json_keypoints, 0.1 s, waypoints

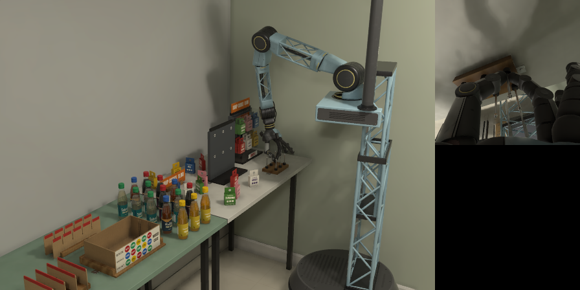R 490 -217 856, -22 2 -98, -56 -82 11, 0, tips 0 -12 175, 30 112 167, 0 10 178, -30 112 167. Base. Camera -307 2625 1901, 36 -88 -31, -92 -38 0
{"arm": {"points": [516.0, -219.1, 973.1, 495.5, -208.4, 855.0, 484.2, -224.7, 857.1], "thumb": [0.0, -12.4, 175.3], "index": [30.3, 111.7, 167.2], "middle": [0.0, 10.5, 177.6], "ring": [-30.3, 111.7, 167.2]}, "base": [0.0, 0.0, 0.000]}

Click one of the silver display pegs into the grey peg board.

{"arm": {"points": [518.8, -214.5, 993.9, 497.9, -203.4, 875.8, 486.8, -219.9, 877.9], "thumb": [0.0, -2.5, 171.4], "index": [30.3, 103.7, 172.2], "middle": [0.0, -3.7, 170.7], "ring": [-30.3, 103.7, 172.2]}, "base": [-0.7, 0.0, 0.000]}
